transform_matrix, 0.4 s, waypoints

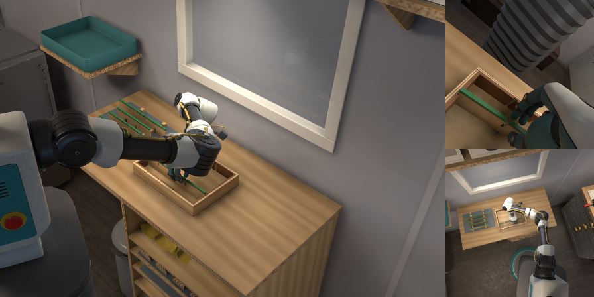R 259 -520 912, 0 3 -100, -39 92 2, 16, tips 15 31 125, 23 62 125, 6 62 125, -10 41 64, -22 39 58. Base. Camera -877 -119 1974, 71 -34 -62, -41 -91 3
matrix: -0.921 -0.391 0.004 0.259 -0.390 0.920 0.026 -0.520 -0.013 0.022 -1.000 0.912; gripper: 0.016; thumb: 0.015 0.031 0.125; index: 0.023 0.062 0.125; middle: 0.006 0.062 0.125; ring: -0.010 0.041 0.064; little: -0.022 0.039 0.058
base: 0.000 0.000 0.000

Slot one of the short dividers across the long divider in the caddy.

matrix: -0.920 -0.391 0.003 0.259 -0.391 0.920 0.026 -0.519 -0.013 0.023 -1.000 0.964; ring: -0.010 0.040 0.065; little: -0.021 0.039 0.059
